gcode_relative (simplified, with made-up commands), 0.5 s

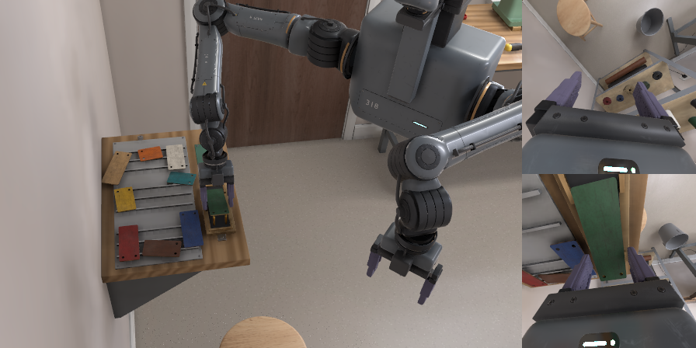R 370 -363 55, 23 23 -94, -70 71 0, 64. L 584 219 412, 0 0 -100, 0 100 0, 94. Base. Camera 1282 328 1331, -60 -37 -71, -56 83 5

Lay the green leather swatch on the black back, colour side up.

T1 G91 G1 X0.1 Y0.1 Z6.0 A-0.2 B0.5 C0.0 S49.3
